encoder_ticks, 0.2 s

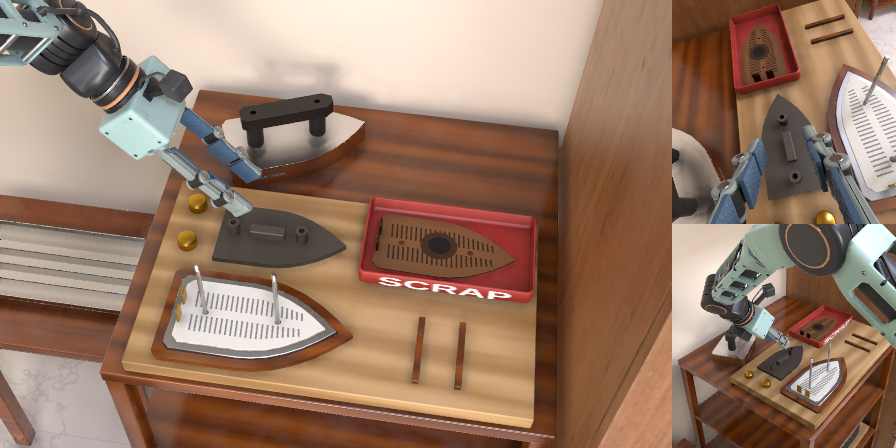R joints -30 46 -21 89 -34 52 -69, 615 -20 890, 18 -63 -76, -96 -29 1, 43. Torso joints 309. Base. Camera -1 -439 1751, 56 26 -79, 43 -90 1
1702,2576,1811,3056,1663,2637,1268,43,309,0,0,2048

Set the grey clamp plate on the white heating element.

1700,2605,1800,3054,1672,2609,1275,42,308,0,0,2048
